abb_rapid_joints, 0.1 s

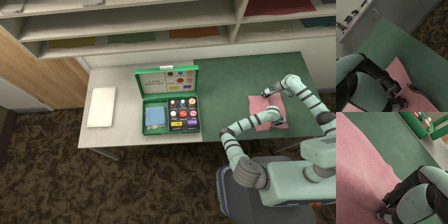R joints 72 29 -39 53 116 -91 -39, 619 -85 33, 0 2 -100, -1 100 2, 1, tips 14 24 105, 18 38 104, 3 38 105. L joints 59 15 -49 98 84 -87 11, 410 -113 33, 0 -2 -100, -1 100 -2, 0, tips 12 -23 104, 17 -37 103, 4 -35 104. Torso joints 184. Base. Camera 37 540 1209, 40 5 -92, -3 -100 -7
T_ROB_R: MoveAbsJ [71.7,28.8,-39.5,53.0,116.2,-91.1,-38.7], vmax, fine, tool0;
T_ROB_R: g_MoveTo 1.1;
T_ROB_R: Set_thumb [13.6,24.0,104.5];
T_ROB_R: Set_index [17.9,37.9,104.0];
T_ROB_R: Set_middle [3.3,37.5,104.6];
T_ROB_L: MoveAbsJ [59.3,15.1,-49.3,98.4,84.2,-87.4,10.5], vmax, fine, tool0;
T_ROB_L: g_MoveTo 0.1;
T_ROB_L: Set_thumb [12.4,-23.0,104.0];
T_ROB_L: Set_index [17.4,-36.5,103.4];
T_ROB_L: Set_middle [3.5,-34.8,103.8];
Set_torso [184.4];
Set_base [0.0,0.0,0.0];

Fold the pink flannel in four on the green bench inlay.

T_ROB_R: MoveAbsJ [72.1,30.2,-39.4,55.6,117.3,-92.5,-36.3], vmax, fine, tool0;
T_ROB_R: g_MoveTo 0.0;
T_ROB_R: Set_thumb [16.3,54.9,91.5];
T_ROB_R: Set_index [14.2,19.4,93.8];
T_ROB_R: Set_middle [4.6,28.9,99.6];
T_ROB_L: MoveAbsJ [60.4,14.8,-48.3,99.4,85.6,-89.8,12.8], vmax, fine, tool0;
T_ROB_L: g_MoveTo 0.0;
T_ROB_L: Set_thumb [15.4,-50.9,93.0];
T_ROB_L: Set_index [14.8,-20.5,94.1];
T_ROB_L: Set_middle [4.9,-28.2,99.5];
